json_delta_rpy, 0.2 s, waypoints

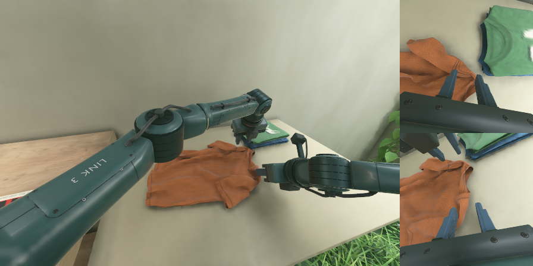R 519 -115 45, 67 31 -68, 35 -93 -8, 37. L 660 -45 67, 42 5 -90, 33 -94 10, 36. Base. Head 12 30. Camera 118 19 400, 85 18 -50, 21 -98 0

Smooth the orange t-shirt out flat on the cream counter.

{"right": {"position": {"x": -1.1, "y": -4.3, "z": 22.0}, "rotation": {"roll": 0.0, "pitch": 0.1, "yaw": 0.0}}, "left": {"position": {"x": -4.9, "y": 6.1, "z": 24.7}, "rotation": {"roll": 0.6, "pitch": -2.9, "yaw": 0.5}, "grip": 0.37}, "head": {"pan": -0.1, "tilt": 0.0}}
